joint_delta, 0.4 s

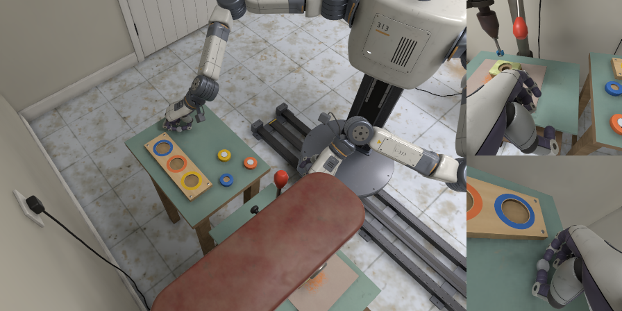R joints 79 67 -102 87 43 -62 91, 583 -517 720, 2 -4 -100, 64 -77 4, 8, tips 18 30 106, 18 62 108, 7 44 70, -10 40 63, -21 39 57. L joints 57 24 -71 110 22 -75 106, 557 -50 812, 15 -55 -82, -97 -26 0, 33, tips 15 -14 109, 16 -80 109, 6 -44 74, -10 -40 66, -22 -40 59. Torso joints 566. Base. Camera 1076 112 1734, -43 -33 -84, -58 81 -3

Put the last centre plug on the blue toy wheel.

R561515493551530477474492t500506498i501492497m500500496r500500496l501501497 L501500501500501499500501t501500500m500500500r500500500l500500500 T499
